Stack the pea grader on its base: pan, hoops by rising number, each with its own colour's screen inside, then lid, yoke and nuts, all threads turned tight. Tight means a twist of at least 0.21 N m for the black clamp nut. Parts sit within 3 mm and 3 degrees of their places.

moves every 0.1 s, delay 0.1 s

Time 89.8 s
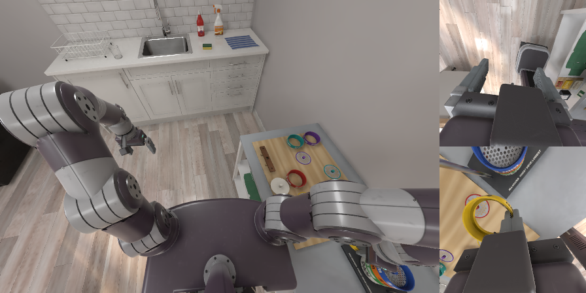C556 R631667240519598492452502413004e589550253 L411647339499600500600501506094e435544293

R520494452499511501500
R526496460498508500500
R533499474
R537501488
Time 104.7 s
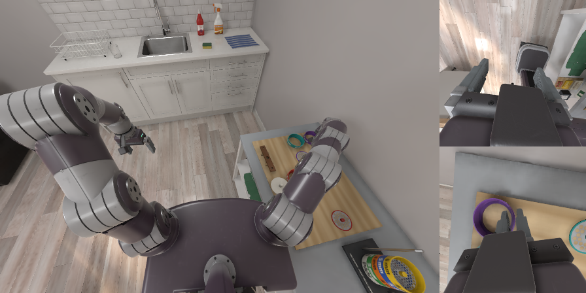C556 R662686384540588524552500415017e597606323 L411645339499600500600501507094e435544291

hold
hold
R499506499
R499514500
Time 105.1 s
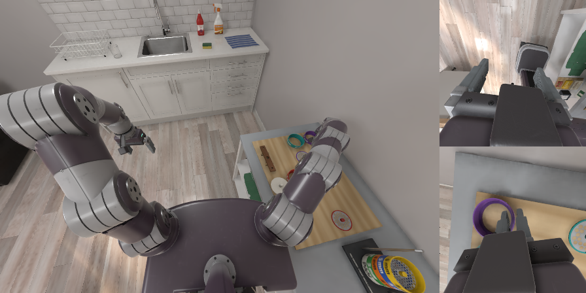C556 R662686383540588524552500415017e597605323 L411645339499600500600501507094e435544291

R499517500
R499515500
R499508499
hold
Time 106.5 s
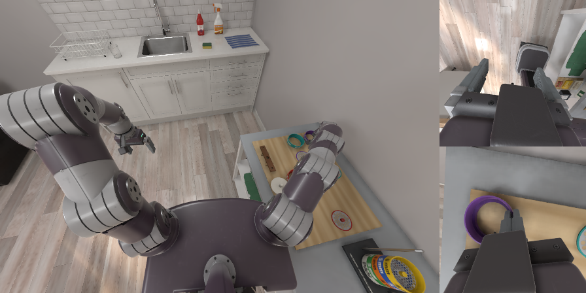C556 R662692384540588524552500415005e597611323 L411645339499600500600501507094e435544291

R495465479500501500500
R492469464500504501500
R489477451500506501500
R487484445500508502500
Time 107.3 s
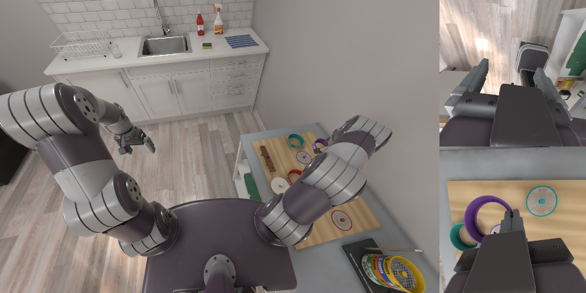C556 R653675349540590517535502407005e593577308 L411645339499600500600501507094e435544291

R486488442497513506500
R486488442496513506500
R487488442497513506500
R487488442497513506500
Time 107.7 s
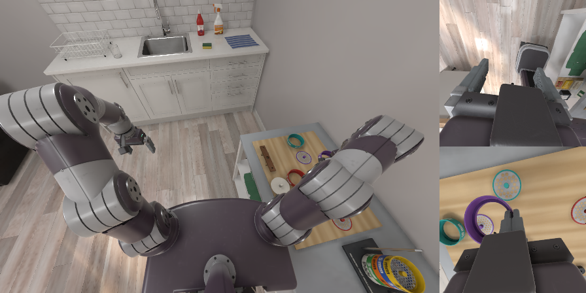C556 R648670325535594507518501402005e590566296 L411645339499600500600501507094e435544291

R486489442497513505500
R486489441497513504500
R487489442497513504500
R487489442498513504500
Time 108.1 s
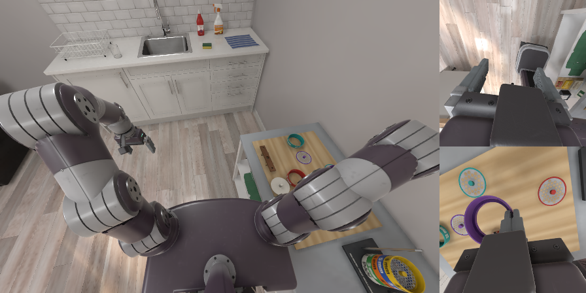C556 R641665298528596498497498400005e585556282 L411645339499600500600501507094e435544292

R487489442498513503500
R487489442498513502500
R487490442498513502500
R487490443497513502500
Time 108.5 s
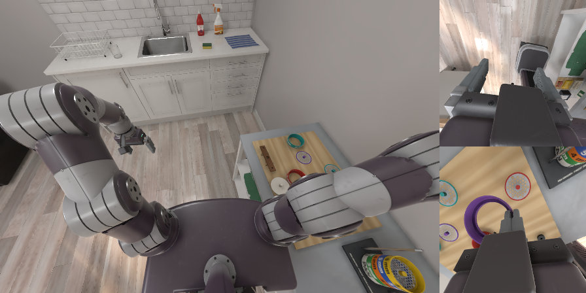C556 R636661277524597492481497402005e581552274 L411645339499600500600501507094e435544292

R487490443497513501500
R487490442498513501500
R488491442498513501500
R491491442497512500500
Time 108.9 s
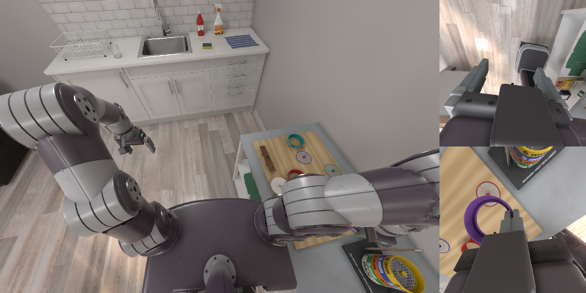C556 R629657250520597486461495408005e576547262 L411645339499600500600501507094e435544292

R494492443496512499500
R502493445496512497500
R512495448497512496500
R525497456497510494500
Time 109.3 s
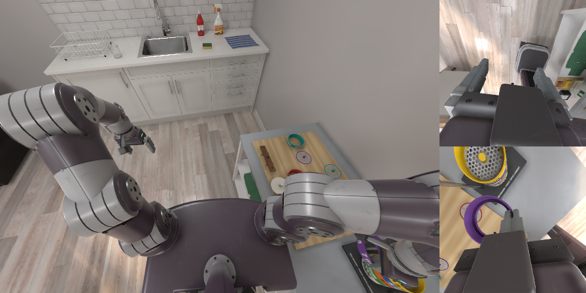C556 R629655230520596480447493415005e575547257 L411645339500600500600500507094e436544292

R536499466497508492500
R543502478497506490500
R544504488496503488500
R537504494496501489500
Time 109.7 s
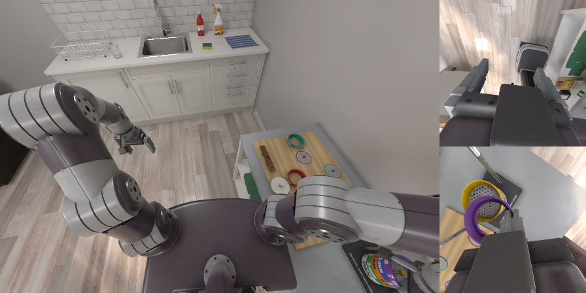C556 R644656218528592474438497422005e582552251 L411645339499600500600500506094e435544292

R526502498498500492500
R513500499
hold
R500499499500500499500
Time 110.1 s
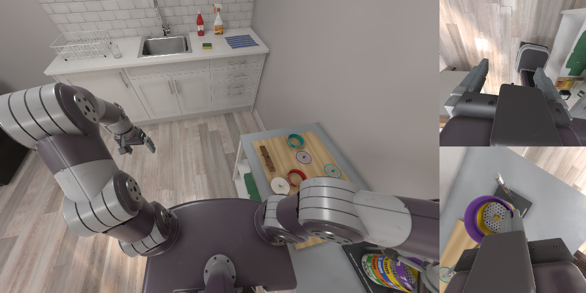C556 R653657217536589471437500422005e586558250 L411645339499600500600501507094e435544292

hold
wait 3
R500500501
hold
hold
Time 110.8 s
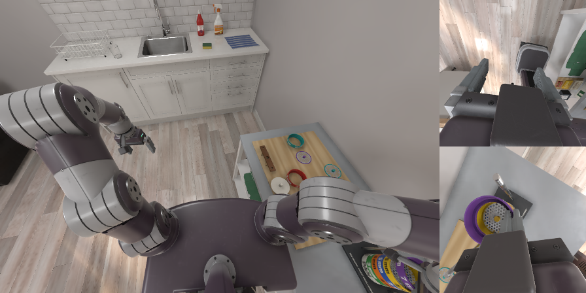C556 R653657217536588471437500422005e586558251 L411645339499600500600501507094e435544292

hold
R499504500
R498510501
R498511501
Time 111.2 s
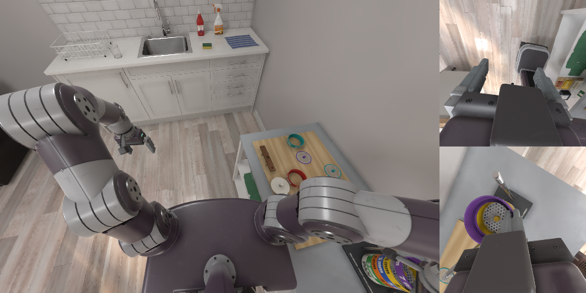C556 R653659217536589471437500422005e587558250 L411645339499600500600501507094e435544292

R499510501
R500505500
hold
hold
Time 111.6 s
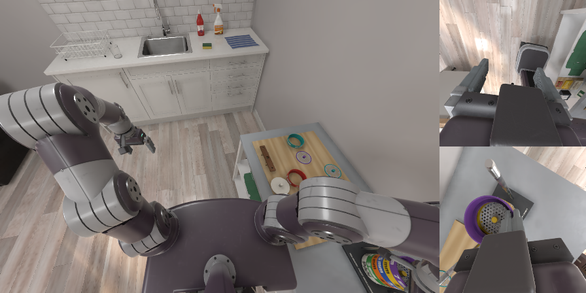C556 R653662217536588471437500422005e587561250 L411645339499600500600501507094e435544292

R499500500500500500510
hold
hold
hold
R500497500
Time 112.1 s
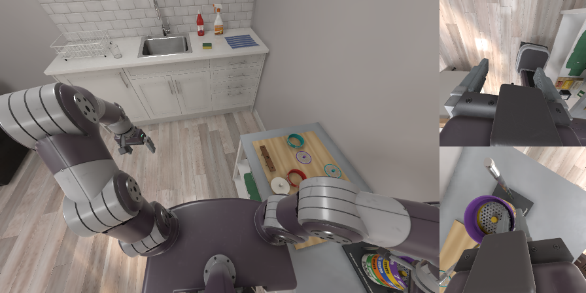C556 R653662217536588471437500422015e587562250 L411645339499600500600501507094e435544292

R500488500
R498479500
R491478498499499500500
R484483497499499501500
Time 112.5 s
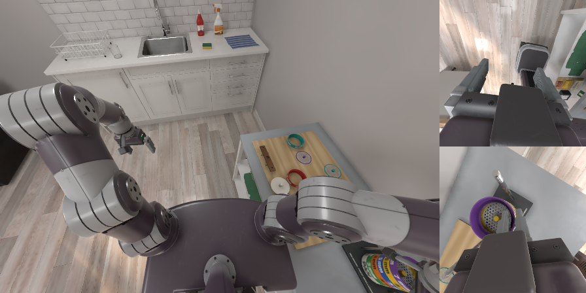C556 R652657217537588471437500422015e586558251 L411645339499600500600501507094e435544292

R481491503499498502500
R482497513499496502500
R486500530500492502500
R490500545501488502515
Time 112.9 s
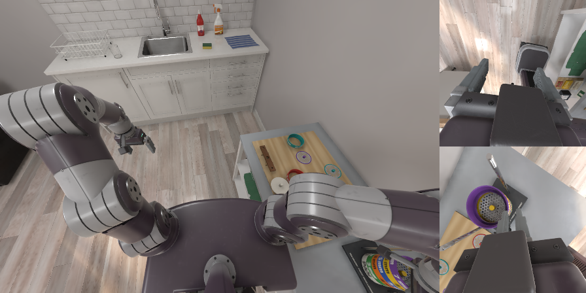C556 R645653221536589471441498419015e580553253 L411645339499600500600501507094e435544292

R493500553502485503500
R495501556502483504500
R496502557502482503500
R495504557502482503500
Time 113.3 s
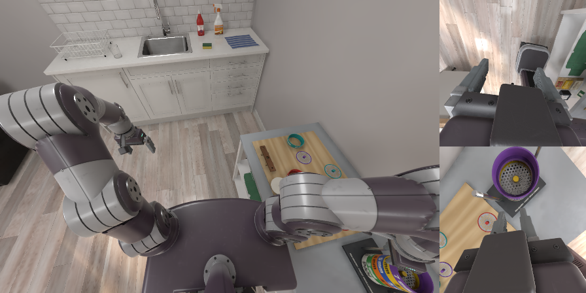C556 R642653243538591481461497408030e576550260 L411645339499600500600501507094e436544292

R495507556502482503500
R495510556502482503500
R495513556502482504500
R494515556502482504500
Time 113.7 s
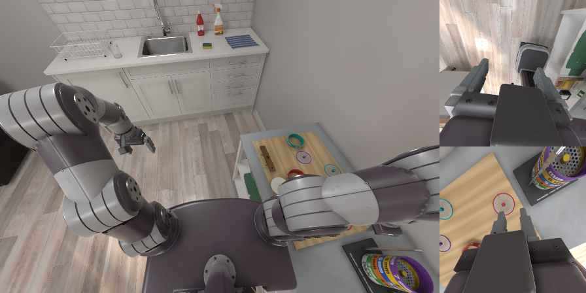C556 R641657266537592492486497401030e576549266 L411645339499600500600501507094e435544292

R495516556502482503500
R494515556502482503500
R494515557501481504500
R493516556501481504500
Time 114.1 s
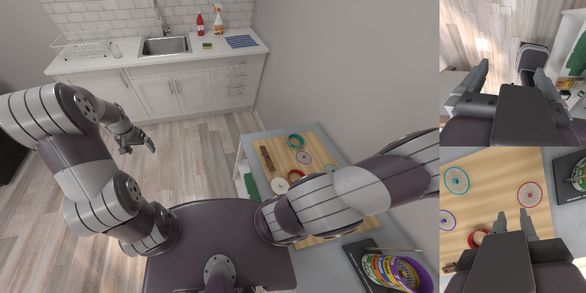C556 R639663289533594502512498401030e581552275 L411645339499600500600501507094e435544292

R493517556501481503500
R493516555500482503500
R493516556500482503500
R493516557500481503500
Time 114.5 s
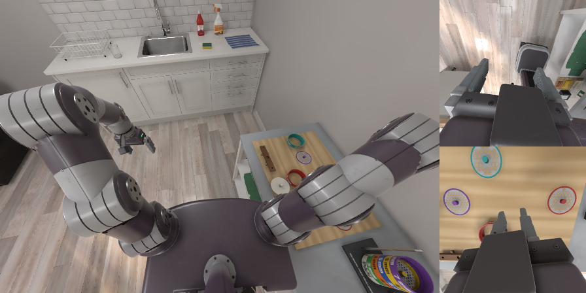C556 R637670313526596509538498408030e588556287 L411645339499600500600501506094e435544291

R493516556499481503500
R493515556499481503500
R493515555500482502500
R493515553500484502500
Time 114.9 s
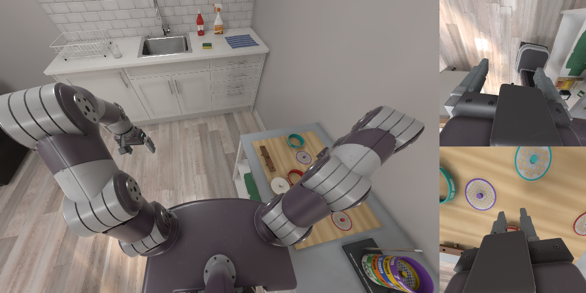C556 R634676336519597513562498421030e591564301 L411645339499600500600501507094e435544291

R494517550500487502500
R495518543501491501500
R496517530501495501500
R497515517
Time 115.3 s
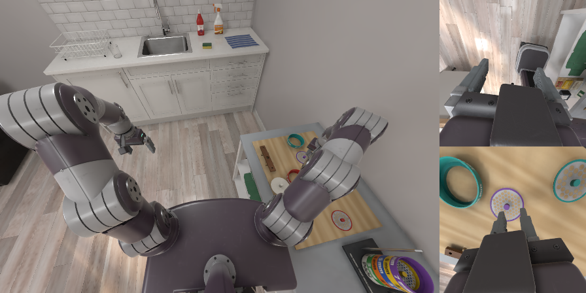C556 R633684356514598515574499433030e592575313 L411645339499600500600501506094e435544291

R499509507
hold
hold
R499499499
R499500499
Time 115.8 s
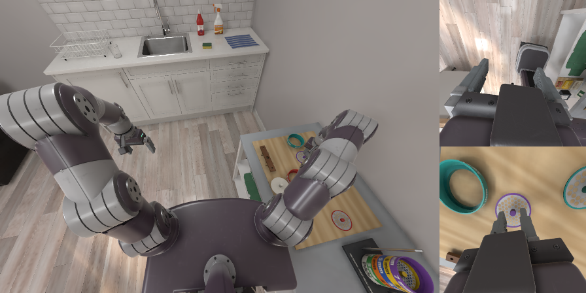C556 R632687359514598515574500433030e593580316 L411645339499600500600501507094e435544291

R499503499
R498508499
R498514500
R499517500
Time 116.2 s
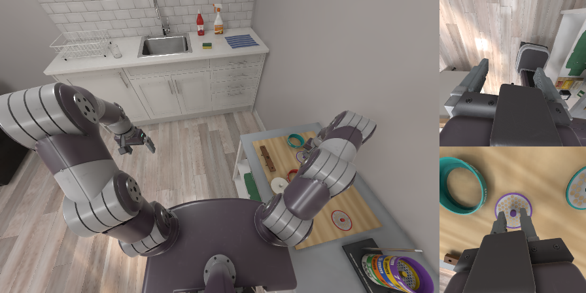C556 R632690359514598515574500433030e593581317 L411645339499600500600501507094e435544291

R499516499
R499510499
R499505499
hold
